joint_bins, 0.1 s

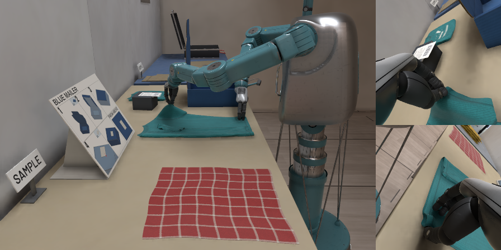R joints 94 18 -123 110 82 -23 -12, 322 24 17, 0 0 -100, -22 98 0, 36, tips 15 21 124, 21 72 126, 4 73 126. L joints 70 26 -67 67 64 -45 6, 656 115 76, 6 -13 -99, -85 52 -12, 0, tips 12 -51 120, 20 -48 123, 3 -54 126. Torso joints 294. Base. Camera -90 1457 503, 42 -84 -34, -90 -44 -2

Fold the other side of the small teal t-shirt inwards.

127 128 128 127 133 129 123 96 128 128 128 128 128 128 128 128 128 128 128 128 128 128 128 128 0 128 128 128 128 128 128 128 128 128 128 128 128 128
